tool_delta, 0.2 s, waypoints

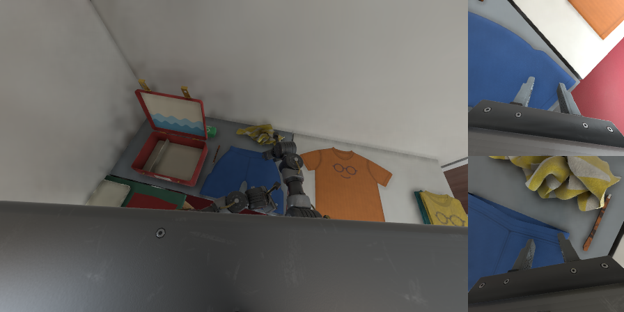R 195 779 436, -15 92 37, 93 1 36, 46. L 187 775 183, 50 84 18, 38 -3 -92, 46. Base. Head 3 61. Camera 828, 0 88 48, 100 0 0

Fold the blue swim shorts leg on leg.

R499502515500502498500 L509526529497503510500 B500500500 E503499
